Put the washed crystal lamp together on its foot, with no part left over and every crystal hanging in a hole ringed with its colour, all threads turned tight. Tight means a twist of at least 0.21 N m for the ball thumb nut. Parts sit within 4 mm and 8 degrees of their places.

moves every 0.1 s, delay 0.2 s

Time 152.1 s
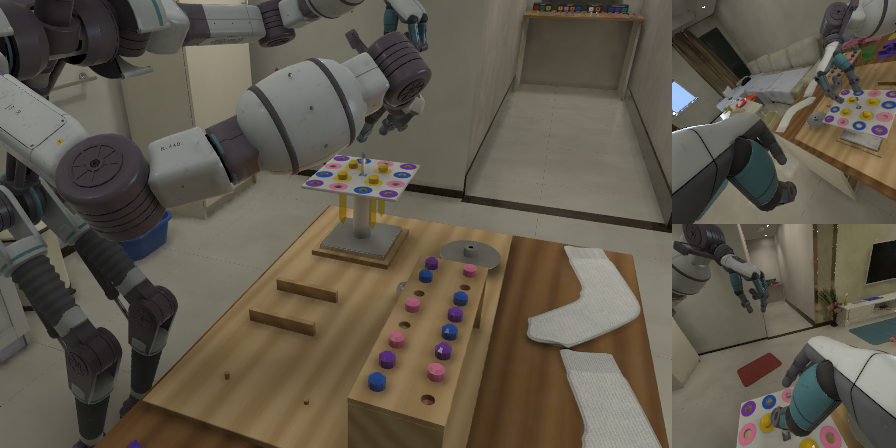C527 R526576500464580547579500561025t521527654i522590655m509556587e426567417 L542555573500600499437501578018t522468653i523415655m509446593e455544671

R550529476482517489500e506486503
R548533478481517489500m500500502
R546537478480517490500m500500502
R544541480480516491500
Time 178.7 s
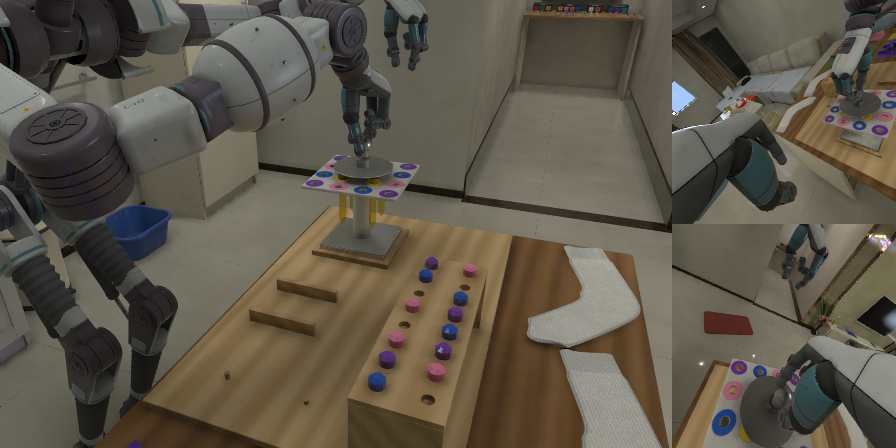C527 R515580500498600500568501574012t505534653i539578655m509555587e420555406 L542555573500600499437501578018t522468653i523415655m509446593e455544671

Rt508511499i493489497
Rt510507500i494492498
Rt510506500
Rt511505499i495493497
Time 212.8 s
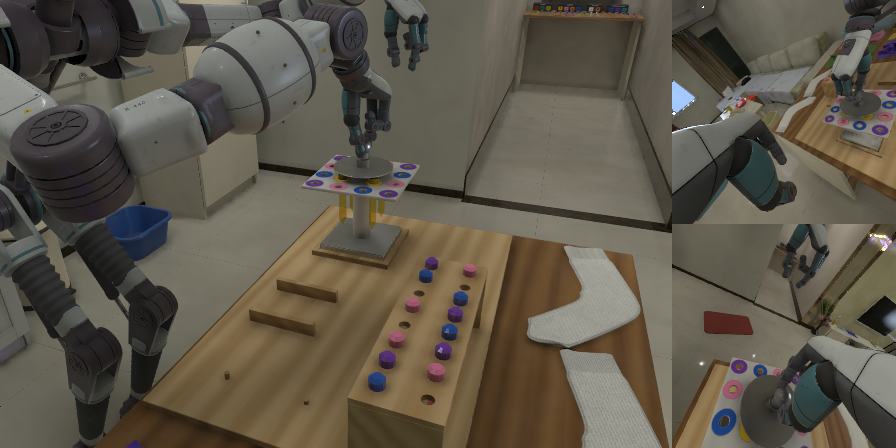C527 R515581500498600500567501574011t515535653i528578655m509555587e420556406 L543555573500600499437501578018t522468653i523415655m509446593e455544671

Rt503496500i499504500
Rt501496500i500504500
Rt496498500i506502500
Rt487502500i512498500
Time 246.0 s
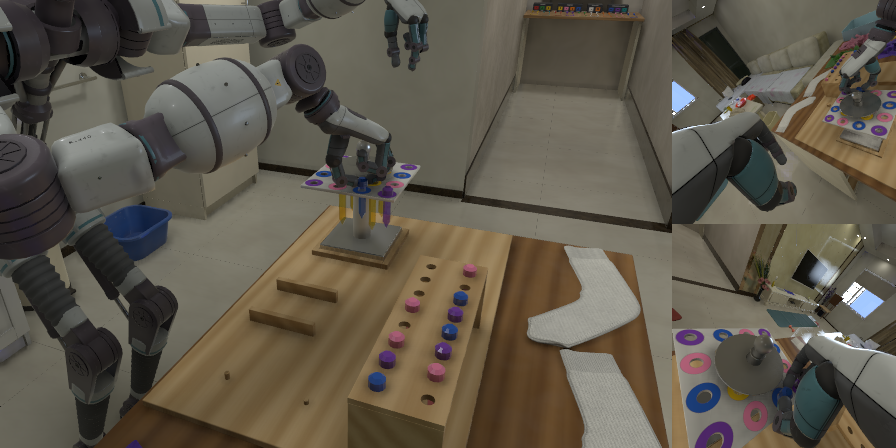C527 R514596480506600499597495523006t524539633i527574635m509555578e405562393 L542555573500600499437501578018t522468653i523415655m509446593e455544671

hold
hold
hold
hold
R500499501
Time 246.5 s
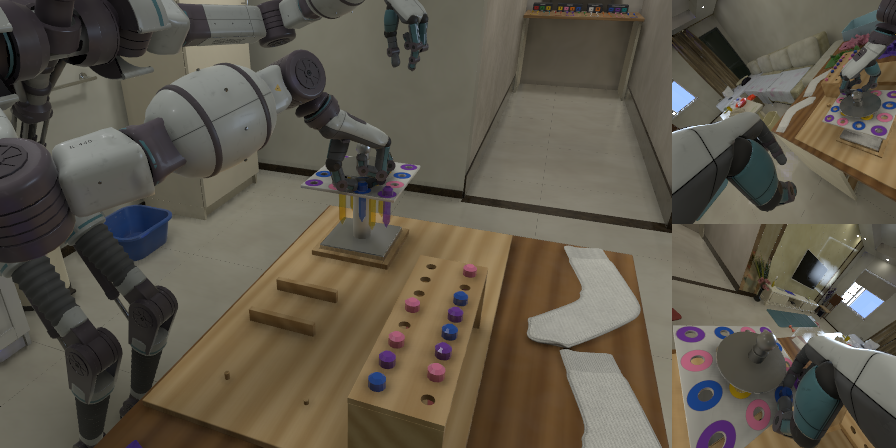C527 R514597480506600500597494523006t524539633i527574635m509555578e405562393 L542555573500600499437501578018t522468653i523415655m509446593e455544671

hold
hold
hold
Rt501503499i501497499
R500499500t499500500i500499500
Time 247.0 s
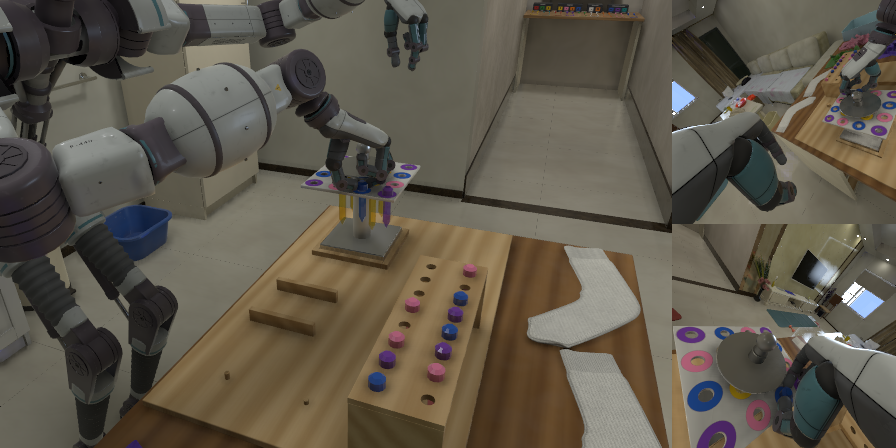C527 R514597480506600500597494523006t524539633i527574635m509555578e405562393 L542555573500600499437501578018t522468653i523415655m509446593e455544671

R500498500t500499500i500501500
R500497500
R500491500t501499500i500501500
R501484499500501500500i500501500
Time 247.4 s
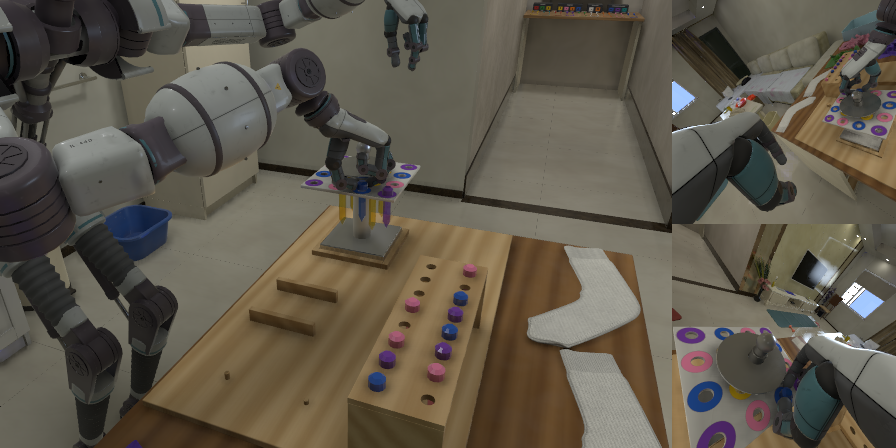C527 R514596480506600500597494523008t524537633i526576636m509555578e405562393 L542555573500600499437501578018t522468653i523415655m509446593e455544671

R504476494500504500500t500495500i499505499m500500501
R510475486500508500500t500492500i499509499m500499507
R521481470500516500500t500495500i499507499m500498509e505485500
R530491456500523501500t500499500m500498509e506488502
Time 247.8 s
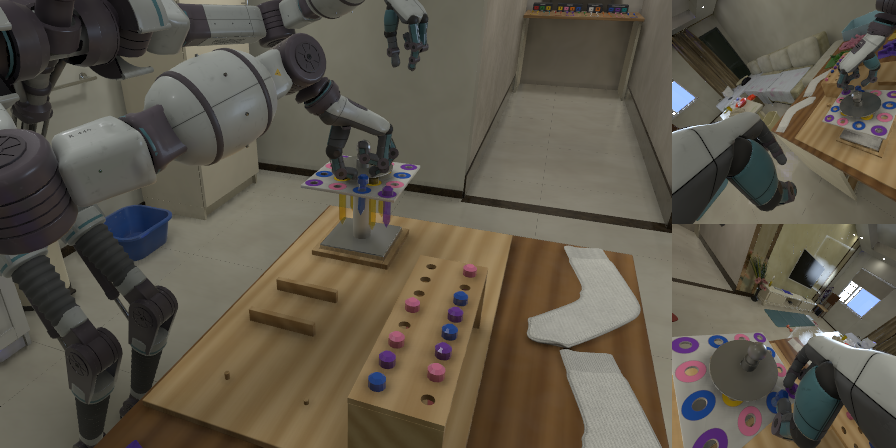C527 R515588478506600499598494517015t524532633i526581635m509555580e406558393 L542555573500600499437501578018t522468653i523415655m509446593e455544671

R536500447500528501500t500502500m500500507e508493505
R537506446500530501500m500501505e511497509
R536510447500531500500e514499512
R535511449499531500500m500501502e516500515
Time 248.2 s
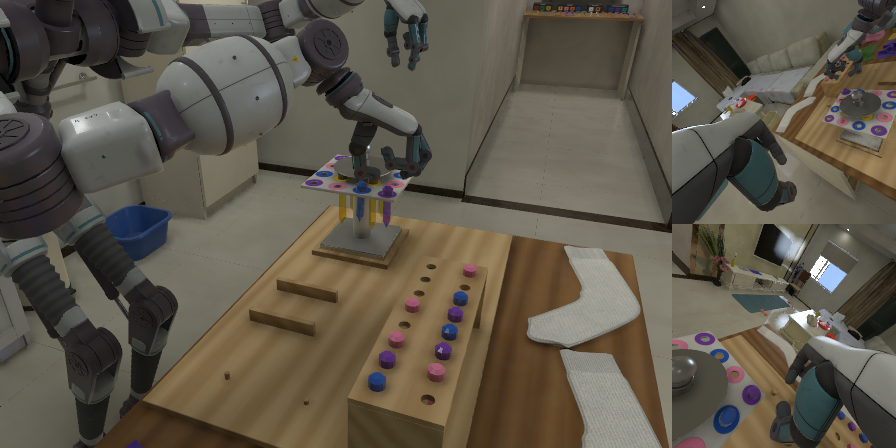C527 R528587458504600499598496482017t524532633i525584635m509554591e410555395 L542555573500600499437501578018t522468653i523415655m509446593e455544671

R535515449499531500500m500500501e518501518
R536518449499530500500e520501521
R535523449499529500500e521501523
R532527454499526499500
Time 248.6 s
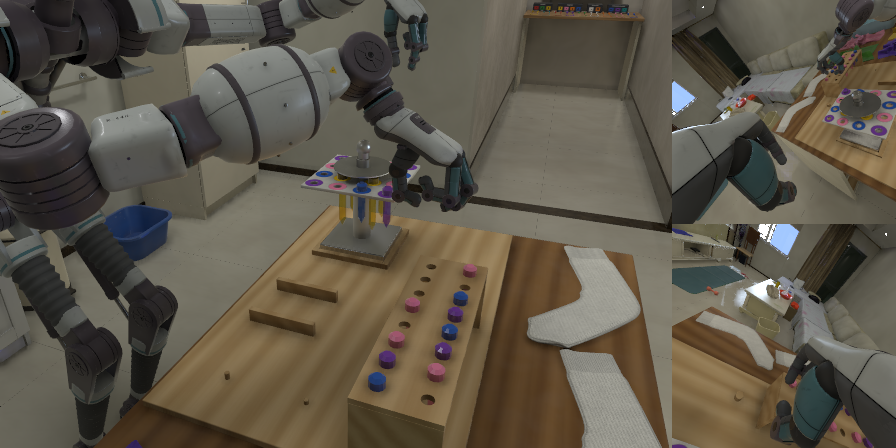C527 R540591440502600498585497447017t524532633i525584635m509554593e415555400 L542555573500600499437501578018t522468653i523415655m509446593e455544671

R522531467499520499500
R513532481499513499500
R505528492
R501521497499502499500
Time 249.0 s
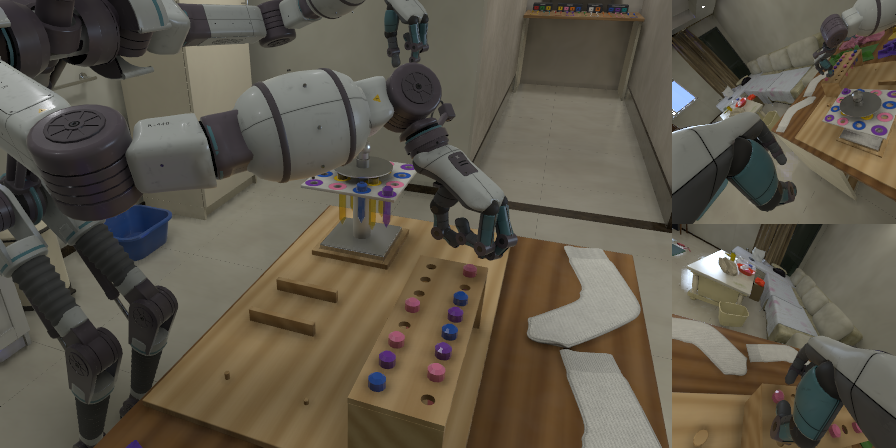C527 R551603424501600499563498422017t524532633i525584635m509554593e423558410 L543555573500600499437501578018t522468653i523415655m509446593e455544671

R500511500
hold
R500501501499500500500
hold
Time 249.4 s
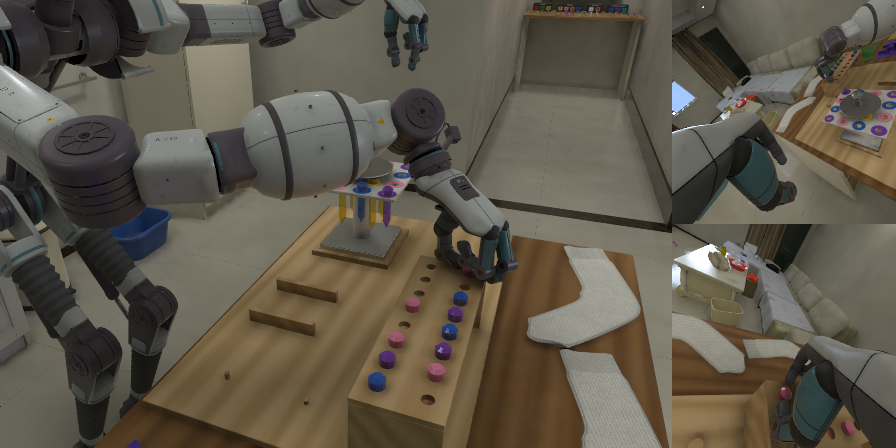C527 R552609423502600498561497421017t524532633i525584635m509554593e423561411 L542555573500600499437501578018t522468653i523415655m509446593e455544671

hold
R500501500t500503500i500497501
R500502500t500505500i501496501
R500502500i501495500
Ri501495500
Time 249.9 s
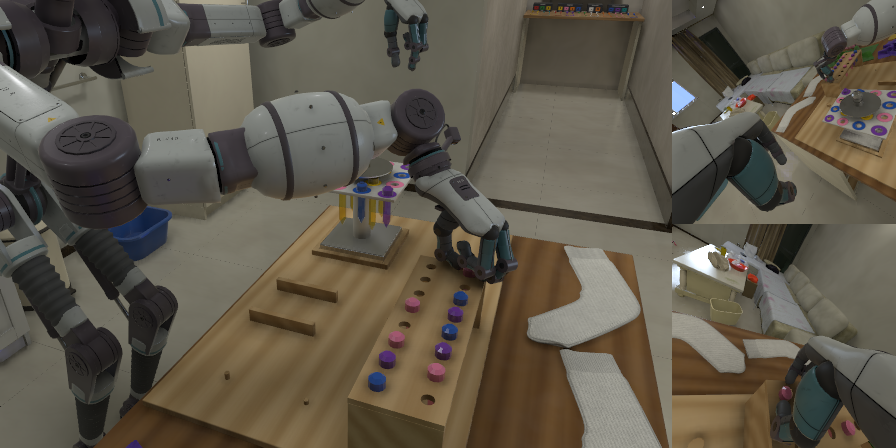C527 R552609423502600497561497421015t524533633i526583635m509554593e424561412 L542555573500600499437501578018t522468653i523415655m509446593e455544671

Ri500495500
Rt500501500i500495500
Rt500502500i500495500
Rt500498500i500499500
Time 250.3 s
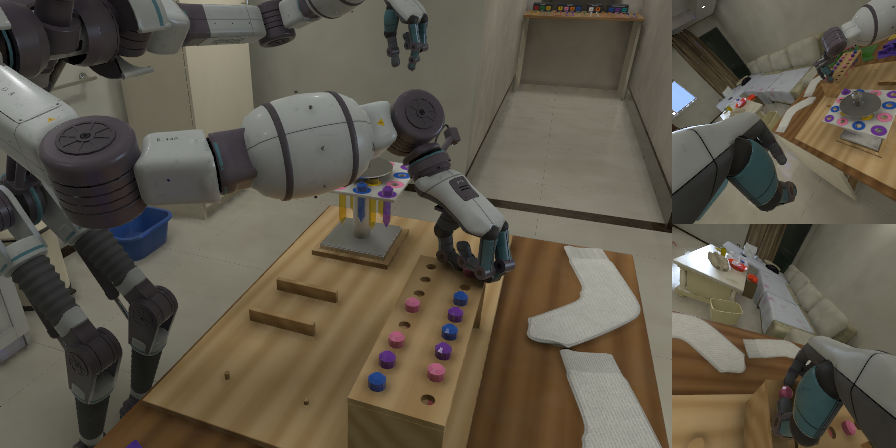C527 R552609423502600497561497421008t524537633i526577635m509554593e424561412 L542555573500600499437501578018t522468653i523415655m509446593e455544671

Rt500501499i500498499m500500499
Rt501504498i501496498m500499496
Rt501506497i501495497
Rm500500496
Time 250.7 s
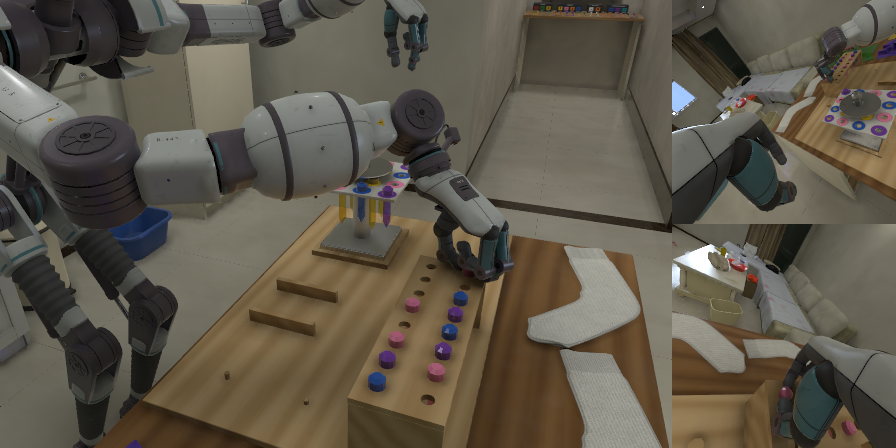C527 R552609423502600497561497421008t524537633i527575635m509554592e424561412 L542555573500600499437501578018t522468653i523415655m509446593e455544671

Rt501507498i501494498m500500496
R500499500m500500496
R500491500m500500496
R500480500m500500496e502487497
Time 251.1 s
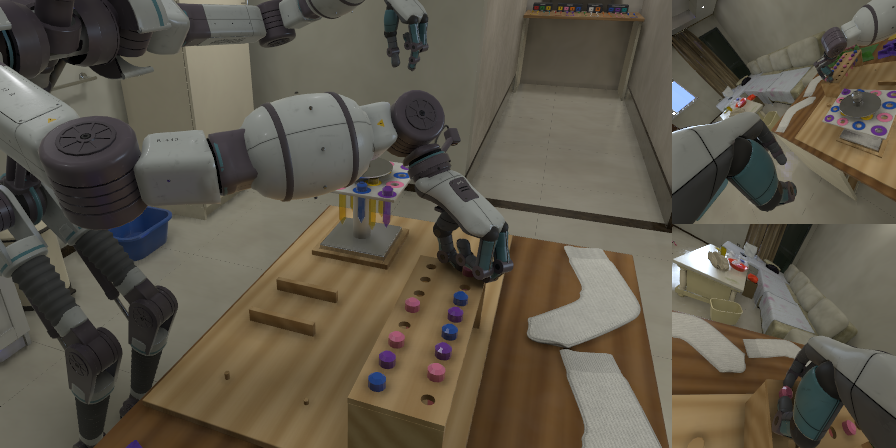C527 R552609423502600497561497421006t524538632i527574634m509554587e424561412 L542555573500600499437501578018t522468653i523415655m509446593e455544671

R501462500e502478496
R500450501t500506498m500500496e504474497
R499449507500499500500e504476499
R495458516500498500500e503481499
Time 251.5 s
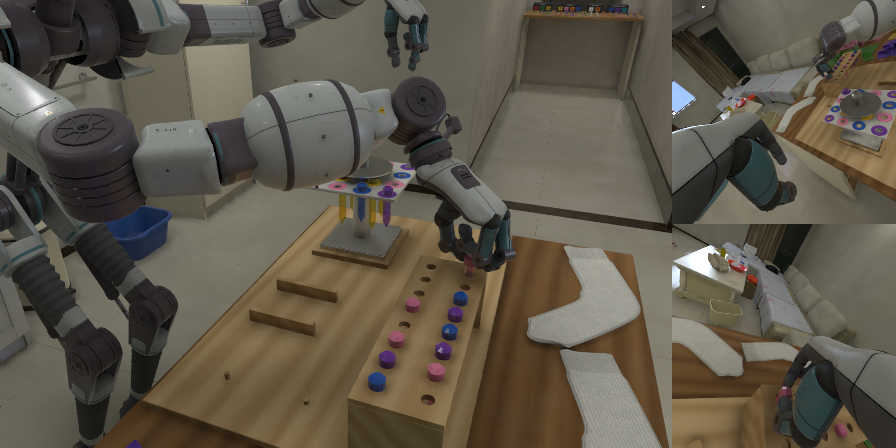C527 R552602423502600497561497421005t525538632i527574635m509554582e424557411 L543555573500600499437501578018t522468653i523415655m509446593e455544671

R491467534500496500500m500502499
R487473550500494501500
R484478562500492501500
R483481566500491501500e508494509
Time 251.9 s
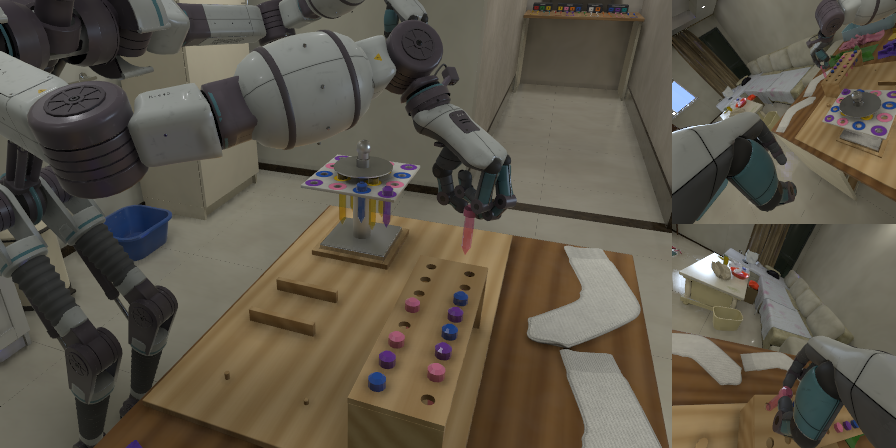C527 R549583432503600497564496424006t524538632i527574635m509555579e426548411 L542555573500600499437501578018t522468653i523415655m509446593e455544671

R482484567500491501500e509494511
R482486566501491501500e510494513
R482488567501491501500
R481491567501491501500
